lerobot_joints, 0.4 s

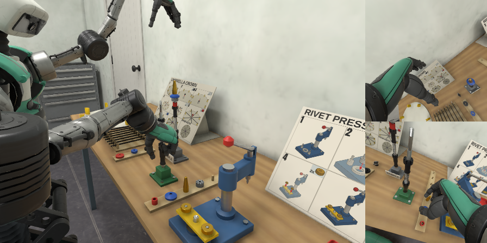R joints 89 80 -86 138 -122 56 -110, 435 -169 147, -2 28 -96, 100 4 -1, 17, tips 15 24 124, 15 69 126, 7 43 74, -10 40 66, -22 39 59. L joints 113 12 -31 58 37 -115 21, 599 156 534, 0 0 -100, -100 0 0, 96, tips 15 12 123, 21 -106 124, 4 -106 125, -13 -107 122, -28 -104 102. Torso joints 211. Base. Camera 211 -779 468, 42 85 -32, 90 -45 -1
{"right_j1.pos": 88.6, "right_j2.pos": 79.9, "right_j3.pos": -86.2, "right_j4.pos": 137.6, "right_j5.pos": -122.5, "right_j6.pos": 55.6, "right_j7.pos": -109.8, "right_grip.pos": 18, "right_thumb_x.pos": 15.3, "right_thumb_y.pos": 24.3, "right_thumb_z.pos": 124.0, "right_index_x.pos": 15.4, "right_index_y.pos": 69.4, "right_index_z.pos": 125.5, "right_middle_x.pos": 6.6, "right_middle_y.pos": 43.3, "right_middle_z.pos": 73.9, "right_ring_x.pos": -9.6, "right_ring_y.pos": 40.3, "right_ring_z.pos": 66.0, "right_little_x.pos": -21.7, "right_little_y.pos": 39.3, "right_little_z.pos": 59.4, "left_j1.pos": 112.9, "left_j2.pos": 11.6, "left_j3.pos": -30.8, "left_j4.pos": 58.3, "left_j5.pos": 36.7, "left_j6.pos": -115.4, "left_j7.pos": 20.9, "left_grip.pos": 100, "left_thumb_x.pos": 15.0, "left_thumb_y.pos": 12.0, "left_thumb_z.pos": 123.1, "left_index_x.pos": 21.1, "left_index_y.pos": -105.6, "left_index_z.pos": 124.2, "left_middle_x.pos": 4.0, "left_middle_y.pos": -106.2, "left_middle_z.pos": 125.3, "left_ring_x.pos": -12.6, "left_ring_y.pos": -106.9, "left_ring_z.pos": 121.5, "left_little_x.pos": -28.1, "left_little_y.pos": -104.4, "left_little_z.pos": 102.2, "t1.pos": 210.6, "forward.pos": 0.0, "left.pos": 0.0, "turn_left.pos": 0.0}

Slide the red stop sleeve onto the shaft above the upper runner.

{"right_j1.pos": 81.0, "right_j2.pos": 91.1, "right_j3.pos": -91.3, "right_j4.pos": 134.2, "right_j5.pos": -113.4, "right_j6.pos": 37.3, "right_j7.pos": -140.0, "right_grip.pos": 18, "right_thumb_x.pos": 15.4, "right_thumb_y.pos": 24.2, "right_thumb_z.pos": 124.1, "right_index_x.pos": 15.0, "right_index_y.pos": 69.6, "right_index_z.pos": 124.8, "right_middle_x.pos": 6.5, "right_middle_y.pos": 43.6, "right_middle_z.pos": 73.3, "right_ring_x.pos": -9.7, "right_ring_y.pos": 40.4, "right_ring_z.pos": 65.8, "right_little_x.pos": -21.5, "right_little_y.pos": 39.4, "right_little_z.pos": 59.4, "left_j1.pos": 112.9, "left_j2.pos": 11.6, "left_j3.pos": -30.8, "left_j4.pos": 58.2, "left_j5.pos": 36.7, "left_j6.pos": -115.3, "left_j7.pos": 20.9, "left_grip.pos": 100, "left_thumb_x.pos": 15.0, "left_thumb_y.pos": 12.0, "left_thumb_z.pos": 123.1, "left_index_x.pos": 21.1, "left_index_y.pos": -105.6, "left_index_z.pos": 124.2, "left_middle_x.pos": 4.0, "left_middle_y.pos": -106.2, "left_middle_z.pos": 125.3, "left_ring_x.pos": -12.6, "left_ring_y.pos": -106.9, "left_ring_z.pos": 121.5, "left_little_x.pos": -28.2, "left_little_y.pos": -104.4, "left_little_z.pos": 102.2, "t1.pos": 210.7, "forward.pos": -0.1, "left.pos": 0.2, "turn_left.pos": 0.0}
